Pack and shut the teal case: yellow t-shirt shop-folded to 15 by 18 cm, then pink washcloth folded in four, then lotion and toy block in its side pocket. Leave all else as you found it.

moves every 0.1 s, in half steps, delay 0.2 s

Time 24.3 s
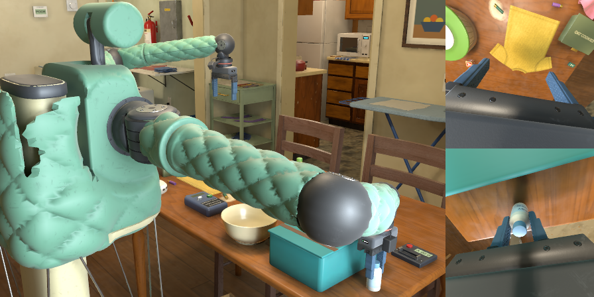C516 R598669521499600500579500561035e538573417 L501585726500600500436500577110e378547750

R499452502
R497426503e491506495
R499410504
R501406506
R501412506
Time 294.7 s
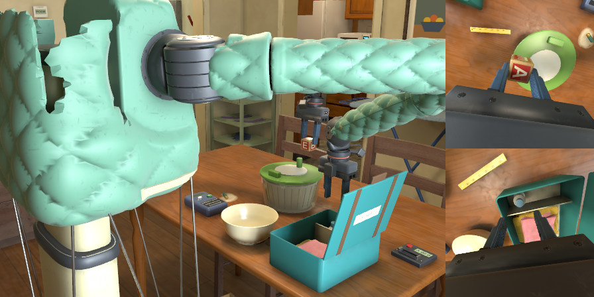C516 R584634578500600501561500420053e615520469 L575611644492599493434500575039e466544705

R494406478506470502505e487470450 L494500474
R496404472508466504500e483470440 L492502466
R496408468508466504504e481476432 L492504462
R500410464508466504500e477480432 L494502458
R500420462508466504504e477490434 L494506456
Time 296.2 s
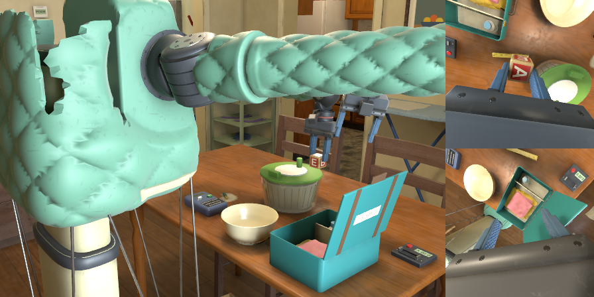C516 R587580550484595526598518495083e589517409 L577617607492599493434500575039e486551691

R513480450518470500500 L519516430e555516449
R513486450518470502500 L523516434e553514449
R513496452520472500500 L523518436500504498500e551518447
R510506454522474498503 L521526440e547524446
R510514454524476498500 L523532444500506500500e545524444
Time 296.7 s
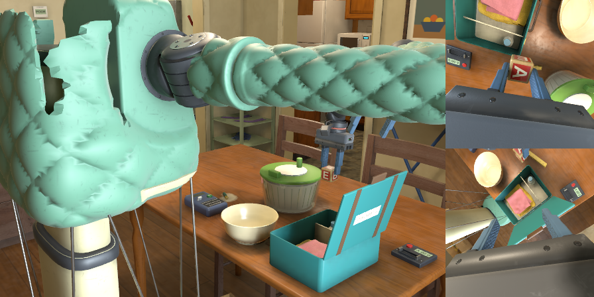C516 R592575537474590535595518524083e576525393 L583622588492599493434500575039e499555679

R512522456524476498500 L525536444500506500500e545528440
R514530456526476498500 L525540444500506498500e543532438
R512536458524476498500 L525544446500504498500e539532440
R510536460522478498500 L522542454498504498500e535528444
R508536466520480498500 L520538460498504500500
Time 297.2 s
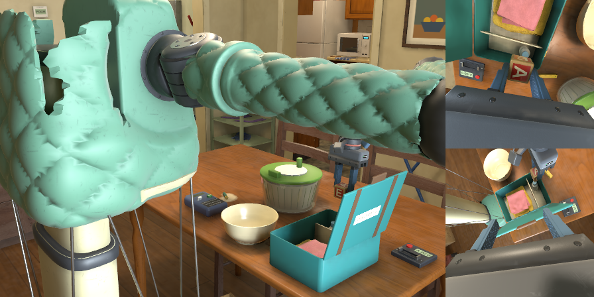C516 R596582525466581548588508548086e563532382 L590632573492599494438500579039e508561666

R506528476514486500500 L516526472500504500500
R502522484510490500500 L510518478
R500510492 L504508492
hold
R496496500
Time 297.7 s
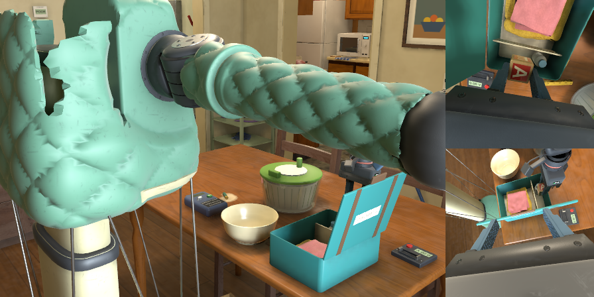C516 R599590518460574554580500560086e559534379 L596640565491599494440500580039e513565658

hold
L498498500
L498502498
L498508500
L496516502
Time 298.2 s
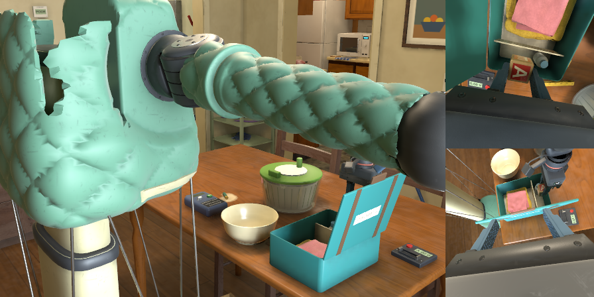C516 R599590518460574554580500560086e558534379 L596641565491599494440500580039e513565658

L496522502
L496524502
L498526502
L498528500
L498530500
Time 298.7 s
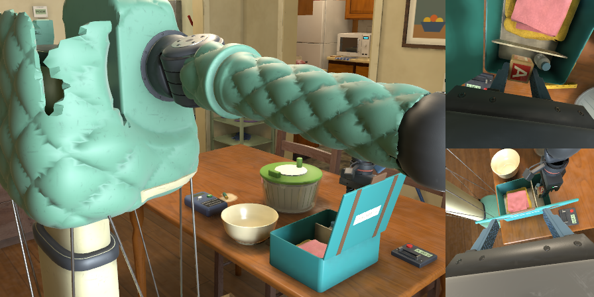C516 R599590518460574554580500560086e558534379 L596646565491599494440500580039e512569657

L496530500
L496530500e504516482
L496532500e504516482
L498532502e504520480
L498532500e504522480
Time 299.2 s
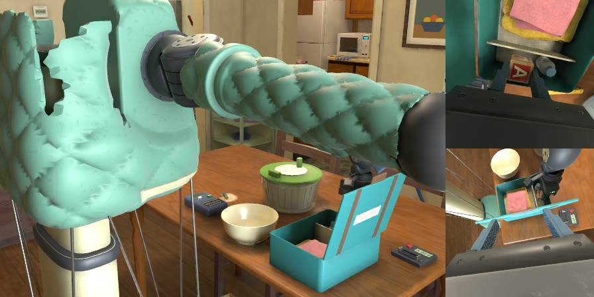C516 R599590518460574554580500560086e558534379 L596655565491599494440500580039e512573655

L498528500500500498500
L498528500
L498526502
L496524500
L496520500
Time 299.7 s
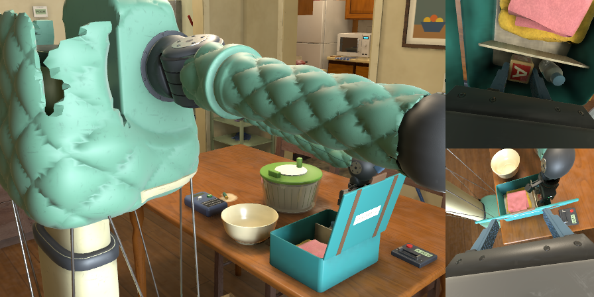C516 R599590518460574554580500560086e558534379 L596664565492599494440500580039e511577653

L498518500
L498516500
L498514500
L498510500
L496506500
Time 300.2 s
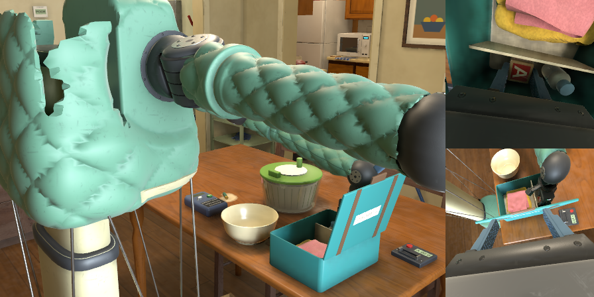C516 R599590518460574554580500560086e558534379 L596670565492599494440500580039e510580652

L496502500
hold
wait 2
L498498500
L498500500500500500512
hold
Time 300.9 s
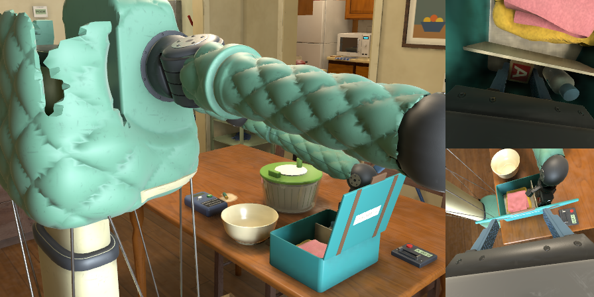C516 R599590518460574554580500560086e558534379 L596672565492599494440500580039e510581652

hold
hold
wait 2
L498494500
L498490500
L496484500e510492490
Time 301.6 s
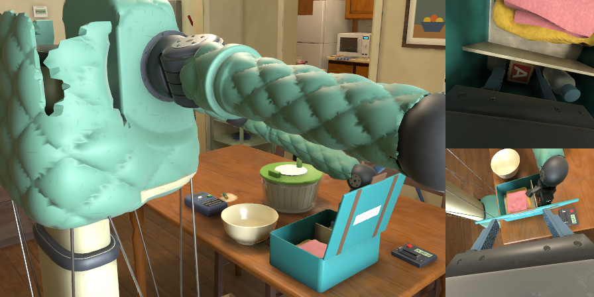C516 R599590518460574554580500560086e558534379 L596672565492599494440500580051e510581651

L496476500
L498466500
L498456500
L498446502
L496438500
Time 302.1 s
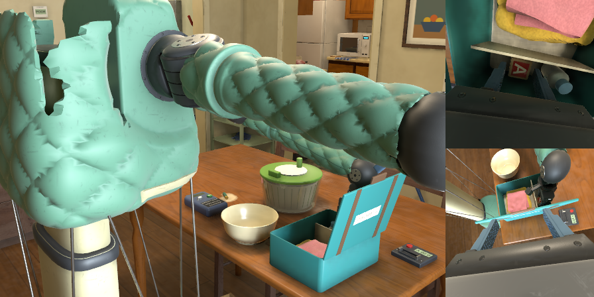C516 R599590518460574554580500560086e559534379 L596667565492599494440500580051e511579652

L496434500e512470502
L498430502e514464502
L498426502500500500509e514464502
L494428504
L492430506
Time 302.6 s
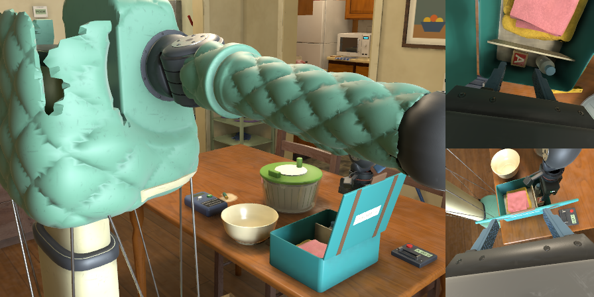C516 R599590518460574554580500560086e558534379 L596649565492599494440500580051e512569657

L492456504
L494480502
hold
hold
hold
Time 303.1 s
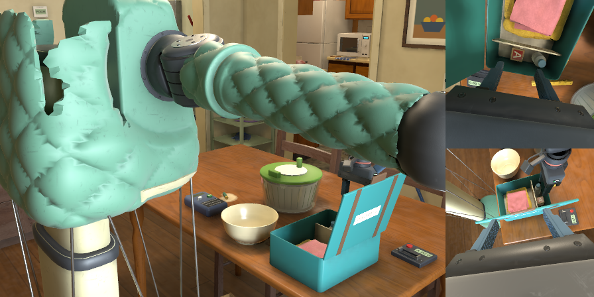C516 R599590518460574554580500560086e558534379 L595639566492599494440500580060e512565660

hold
R496498502 L488480512500500500505
R496500502 L476460526500500500514
R496502504 L462438544e480470542
R496504506502500500500 L451430555500500500507e469462554
R496504504 L443432565e459464562
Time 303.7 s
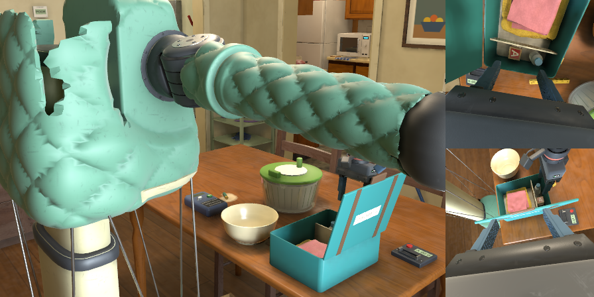C516 R599591518460574554580500560086e559534379 L592635570492599494440500580074e508561666

R496502502 L439446565500502500504e455470560
R498502502 L435454569502504498500
R498500502 L433460571504504496504
R498500502 L429464575504504496500
R496500502 L425466577504506496504
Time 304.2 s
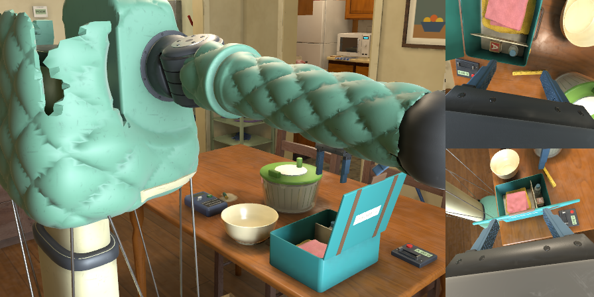C516 R599592519460573554580500560086e559534379 L577620586493600495442500581089e494552684

R496500502 L421470579502506496500e421476563
R496500502 L421474577502506496504
L421478581504504496500
R498500502 L423484577504504496503
R498502502 L423490577502506498500e410486547
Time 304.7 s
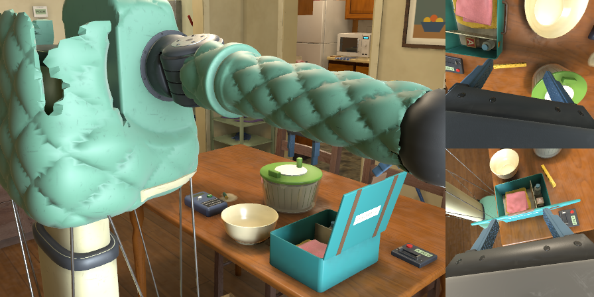C516 R598593519460573554580500560086e560533380 L558613607498600498446501584097e470546702

R496502502500500500497 L423494577502506498500e408482543
R496502504 L425496577502506500500
R494504506 L425498577500508500500
R494506506 L423500577500510500500
R492508508 L423498579500508500500e396490525
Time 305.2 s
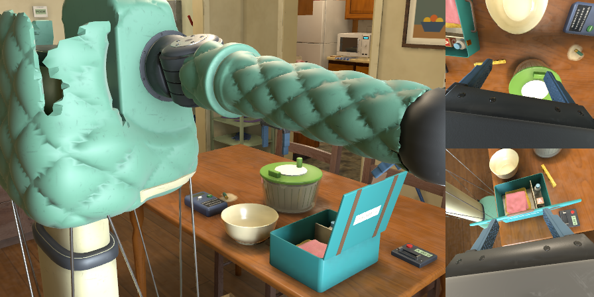C516 R598594520459573554580500560083e561533380 L538611627500600500450500587100e443542714

R490508508 L423496577500508502500e398484521
R488510510 L423498579502508502500e396484517
R488512510 L425498577502508500500e396488511
R488514512500500500497 L425498577500508500500e392486507
R488512510 L429498569500508500500
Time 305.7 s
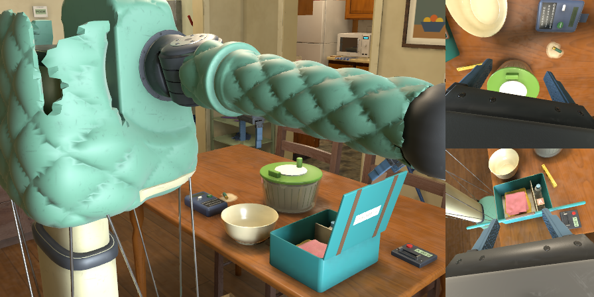C516 R597597522460573554580500560083e563533382 L519611648500600500457500590100e413538720

R490508510 L439498561500508500500
R492506508 L454498548
R494504506 L468500534
L482500516500502502500
L492498506
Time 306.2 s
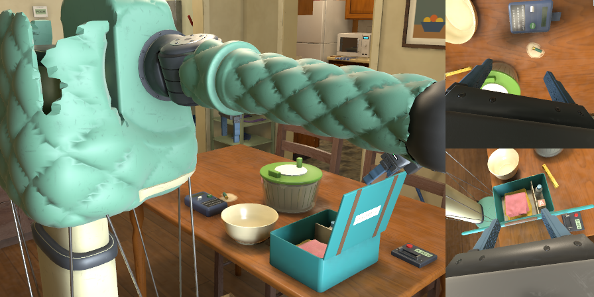C516 R594601525459573555580500560080e564532383 L504611664501600500463501593100e391536719

hold
hold
R496496500500500500497
L496498500
hold
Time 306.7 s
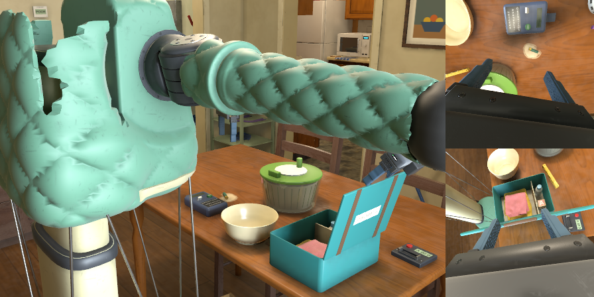C516 R595601525459573554580500560080e565532383 L503611665500600500464500593100e390536719

R496498500500500500497
hold
R498496500500500500497
hold
R496496502500500500497
